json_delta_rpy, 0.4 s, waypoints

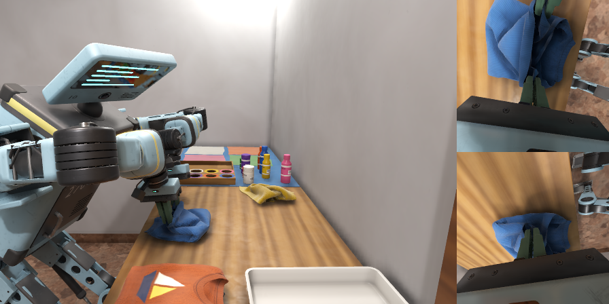R 394 -53 65, 15 18 -97, -99 3 -15, 4. L 379 72 67, 15 -18 -97, -99 -4 -15, 4. Base. Camera 672 -858 455, -12 97 -22, 99 13 2

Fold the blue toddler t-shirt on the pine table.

{"right": {"position": {"x": -5.1, "y": -0.8, "z": -17.3}, "rotation": {"roll": -0.1, "pitch": 1.8, "yaw": 0.4}, "grip": 0.06}, "left": {"position": {"x": -6.5, "y": -0.2, "z": -20.4}, "rotation": {"roll": -0.1, "pitch": 1.9, "yaw": -0.4}, "grip": 0.05}, "base": {"forward": 0.1, "left": 0.0, "turn_left": 0.0}}
